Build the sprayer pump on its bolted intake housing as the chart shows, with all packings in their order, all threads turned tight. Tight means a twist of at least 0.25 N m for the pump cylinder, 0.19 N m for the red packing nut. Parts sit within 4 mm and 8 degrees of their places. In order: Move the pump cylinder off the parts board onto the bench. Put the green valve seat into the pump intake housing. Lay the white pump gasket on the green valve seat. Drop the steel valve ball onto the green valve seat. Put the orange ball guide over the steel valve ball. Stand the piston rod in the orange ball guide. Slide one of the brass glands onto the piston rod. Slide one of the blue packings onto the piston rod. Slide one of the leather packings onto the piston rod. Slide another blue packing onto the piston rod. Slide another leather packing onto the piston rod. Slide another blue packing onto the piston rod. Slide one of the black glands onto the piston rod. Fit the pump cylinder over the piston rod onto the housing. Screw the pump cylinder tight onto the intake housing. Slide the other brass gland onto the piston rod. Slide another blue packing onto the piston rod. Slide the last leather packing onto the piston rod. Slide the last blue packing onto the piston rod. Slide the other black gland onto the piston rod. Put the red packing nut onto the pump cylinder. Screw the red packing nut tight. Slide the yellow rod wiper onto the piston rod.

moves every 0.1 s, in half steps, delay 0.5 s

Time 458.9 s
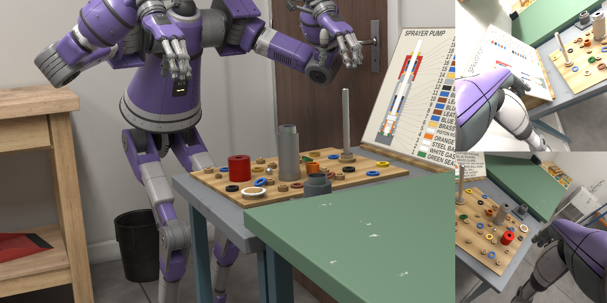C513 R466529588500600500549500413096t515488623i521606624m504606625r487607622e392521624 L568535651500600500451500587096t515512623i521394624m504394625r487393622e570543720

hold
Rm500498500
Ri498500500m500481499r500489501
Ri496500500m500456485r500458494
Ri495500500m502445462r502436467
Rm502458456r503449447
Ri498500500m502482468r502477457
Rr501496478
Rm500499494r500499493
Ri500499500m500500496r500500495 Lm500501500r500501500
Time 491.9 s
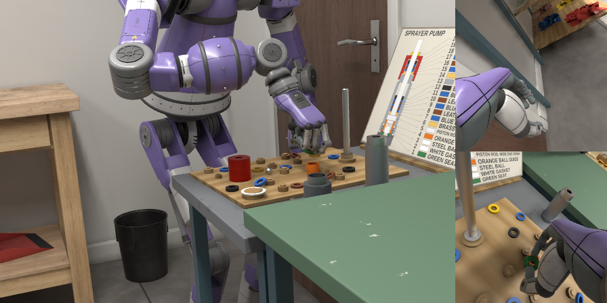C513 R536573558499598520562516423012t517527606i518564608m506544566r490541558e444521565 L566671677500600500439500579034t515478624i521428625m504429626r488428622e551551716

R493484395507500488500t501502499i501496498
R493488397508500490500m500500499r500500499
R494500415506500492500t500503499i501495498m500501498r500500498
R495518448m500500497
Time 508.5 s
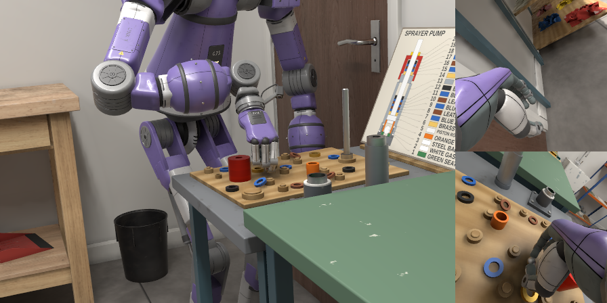C513 R514582563500600500521500402004t517532606i518559608m506543569r490540561e433531575 L566671677500600500439500579034t515478624i521428625m504429626r488428622e551551717

R532474406500470500500i500497499m500501499
R531476408500472498500t501503498i501496498r500500499
R532474406500472498500i501495498m500501498
R532476406500472500500m500500498r500501498
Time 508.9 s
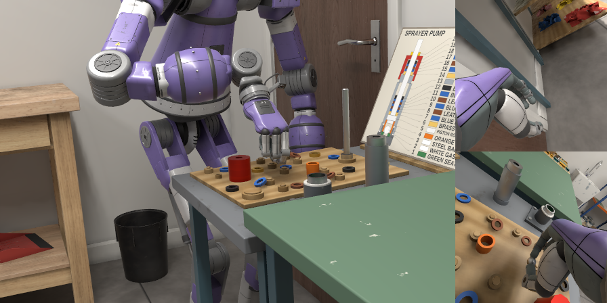C513 R519575547500600500536500407004t517532606i518559608m506543569r490541561e434524568 L566671677500600500439500579034t515478624i521428625m504429626r488428622e551551717

R531482410500472500500t500503499m500500498
R528490419498474499500m500500498r500501498
R518508446498484499500
R508522475498492500500
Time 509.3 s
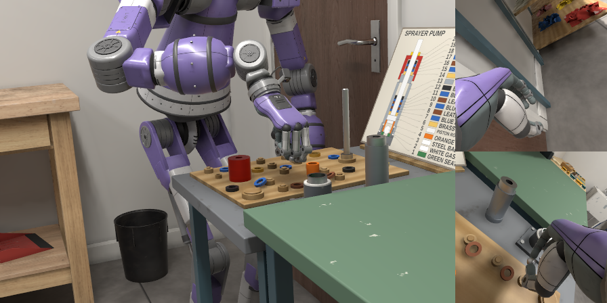C513 R527569524500600500557501418004t518533606i518559608m506544568r490541560e439518563 L566671677500600500439500579034t515478624i521428625m504429626r488428622e551551716

R503520495
Rt500502499i501496498
R500502500t499501499m500500501r500499501
Rm500500502r500499502
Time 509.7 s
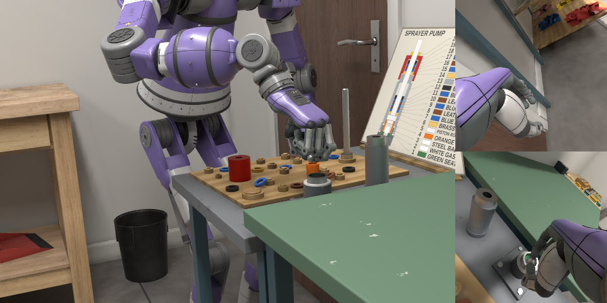C513 R532566509500600500570500429004t518533606i518559608m506544565r490542558e448514560 L566671677500600500439500579034t515478624i521428625m504429626r488428622e551551716

R498502500
R498506500m500500502r500500502
R498510500
R500512500
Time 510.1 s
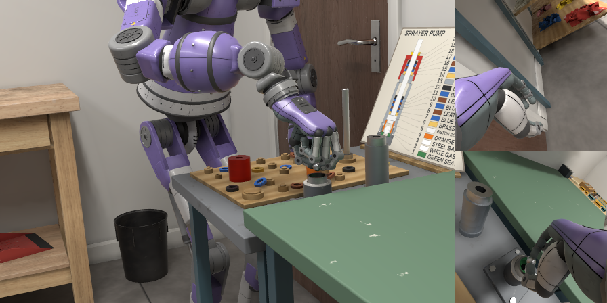C513 R532569507499600500571500430004t518533607i519559608m506544565r490542558e450515561 L566671677500600500439500579034t515478624i521428625m504429626r488428622e551551716

R500510500
hold
hold
Ri500497499
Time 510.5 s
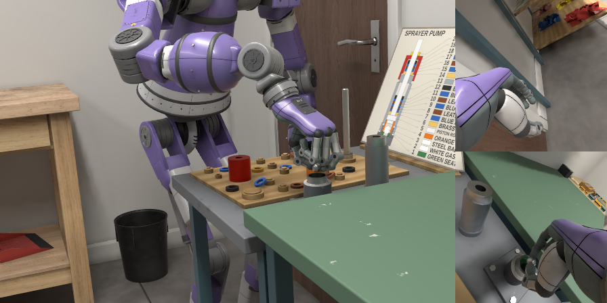C513 R532570507499600500571500430004t517533607i519559608m506544567r490542560e450515561 L566671677500600500439500579034t515478624i521428625m504429626r488428622e551551716

Ri500498499
Rt500499500i501500500
R500500500i500501500
Rt500498500i500502499
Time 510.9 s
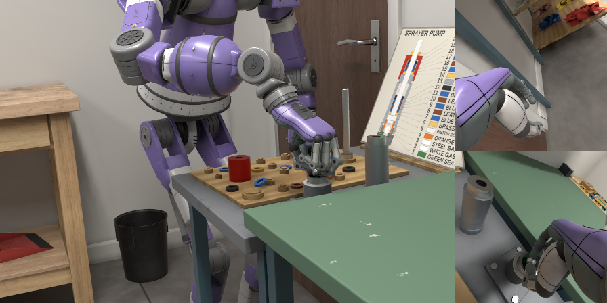C513 R532572507499600500571500430004t517533607i519559608m506544568r490542560e450516561 L566671677500600500439500579034t515478624i521428625m504429626r488428622e551551716

Rt500497500i499502499
Rt500495500i499506500m500500501r500500501
Rt499491501i498510500m500499504r500499503
Rt499491500i499512500m500499505r500499504
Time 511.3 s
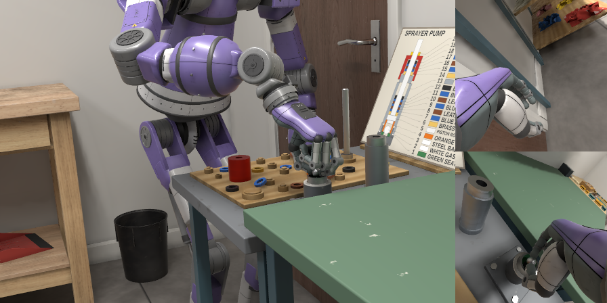C513 R532572507499600500571500430005t517532607i519560609m506544568r490542560e450516561 L566671677500600500439500579034t515478624i521428625m504429626r488428622e551551716

Ri499508500m500500504r500499504
Rm500500503
Rr500500502
hold
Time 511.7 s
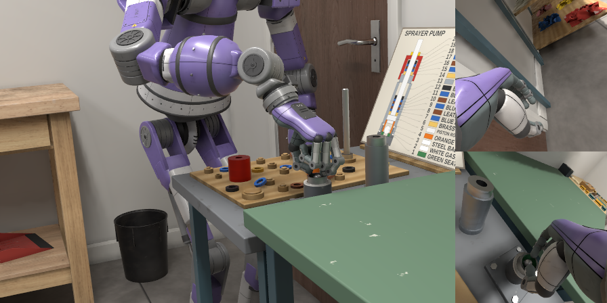C513 R532572507499600500571500430011t517528607i518564608m506544568r490542561e450516561 L566671677500600500439500579034t515478624i521428625m504429626r488428622e551551716

R500490502
R501476504
R502472526e482488494
R505486561
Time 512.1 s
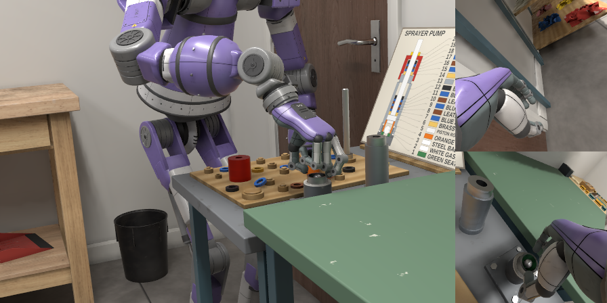C513 R532572507499600500571500430024t516520607i517574608m506543574r490540566e450516561 L566671677500600500439500579034t515478624i521428625m504429626r488428622e551551716

R507500589502498500500
R510508599
R510510600500498500500
R508512601500498500500
R508512599500496500500
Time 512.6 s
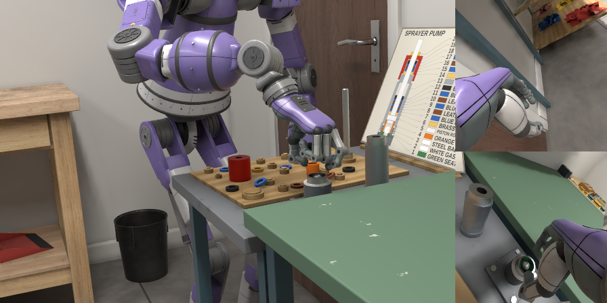C513 R533567513499600499571500430024t516520607i517574608m506543574r490540566e447515561 L566671677500600500439500579034t515478624i521428625m504429626r488428622e551551717

R509514603
R508518593e505522513
R508528582502498500500
R507534560
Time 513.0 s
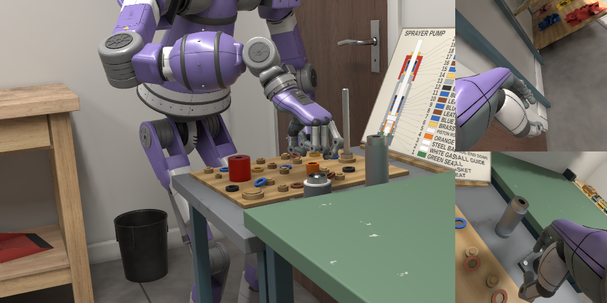C513 R535569531500600499572500431024t516520607i517574608m506543574r490540566e442519563 L566671677500600500439500579034t515478624i521428625m504429626r488428622e551551717

R504538532
R500528510
hold
hold
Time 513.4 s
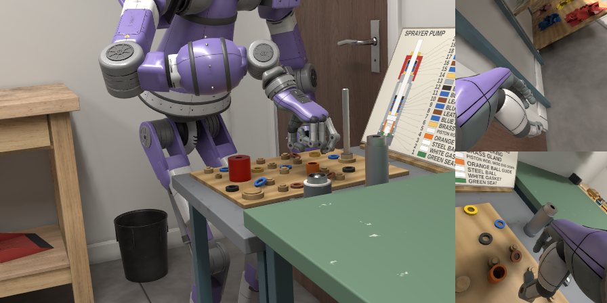C513 R537573553500600499573499432024t516520607i517574608m506543574r490540566e442524567 L566671677500600500439500579034t515478624i521428625m504429626r488428622e551551717

hold
hold
R500502498
R501508498
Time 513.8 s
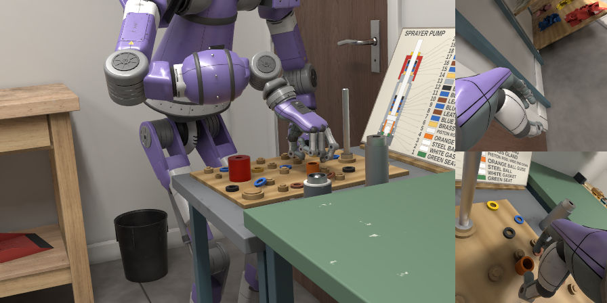C513 R537579558500600500573500432024t516520607i517574608m506543574r490540566e443527569 L566671677500600500439500579034t515478624i521428625m504429626r488428622e551551717

R502514500
R500516500
R498516500
R498512500
hold
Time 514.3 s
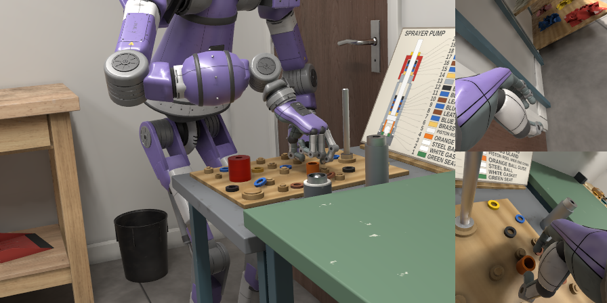C513 R537579558500600500574500432024t516520607i517574608m506543574r490540566e443528569 L566671677500600500439500579034t515478624i521428625m504429626r488428622e551551717

hold
hold
Rt501505500i501495500
hold
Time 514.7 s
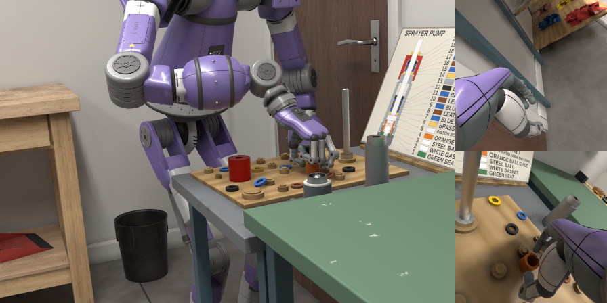C513 R537582558500600500574500432024t516520607i517574608m506543574r490540566e443529570 L566671677500600500439500579034t515478624i521428625m504429626r488428622e551551717

Ri500495500
Rt500503500i500495500
Ri500495500
Rt500502500i501495500
Rt500498500i500499500
Rt500501499i500498499r500500499
